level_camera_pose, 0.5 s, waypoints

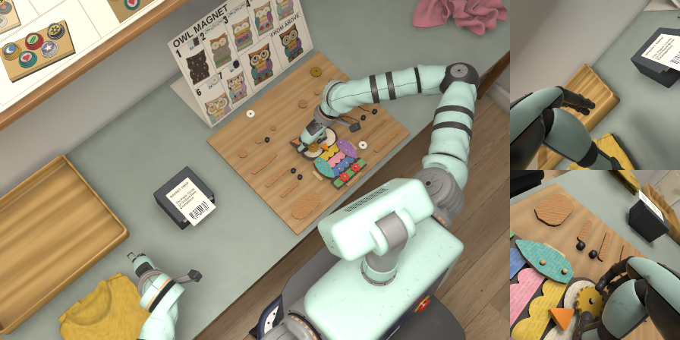R 190 1402 642, 14 99 0, -86 13 -49, 19, tips 14 16 91, 14 59 91, 6 37 55. L -210 1241 247, 1 100 0, 67 -1 -74, 81, tips 13 10 103, 18 -89 104, 3 -90 105. Base. Camera 1431, 2 93 38, 100 -2 0
R548851411514599500414513451019t500500500i500500500m500500500 L447810312501600500567499426081t500500500i500500500m500500500 B500500500

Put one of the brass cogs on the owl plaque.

R548851411514599500414513451023t500497500i500502500m500499501
